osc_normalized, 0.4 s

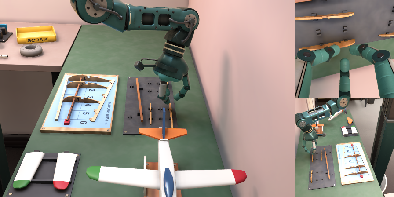R 439 231 61, 3 28 -96, 39 88 27, 20, tips 0 -19 153, 16 9 153, -16 9 153. Base. Camera 506 -755 598, -12 87 -49, 99 16 4

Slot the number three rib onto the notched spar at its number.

[0.003, -0.025, -0.049, -0.014, 0.001, 0.034, 0.72, 0.000, 0.000, 0.000, 0.000, 0.000, 0.000, 0.000, 0.000, 0.000, 0.000, 0.000, 0.000]
